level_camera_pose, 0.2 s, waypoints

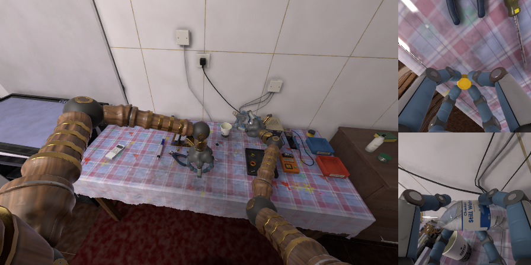R 305 635 872, -39 7 92, 14 99 -1, 77, tips 0 -49 178, 50 -1 178, -3 47 178, -47 1 178. L 6 718 511, 0 100 0, 6 0 100, 26, tips 0 22 179, 23 0 179, 0 -24 179, -23 0 179. Camera 1533, 0 66 75, 100 0 0
R576659468461507592514599499077t500500500i500500500m500500500r500500500 L501680378500600500506500600026t500500500i500500500m500500500r500500500

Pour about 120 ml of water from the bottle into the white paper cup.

R578663474463508593529596503062t500510497i486505496m508486495r517488493 L501678378500600500499500600012t500492496i488500494m500512494r511500494
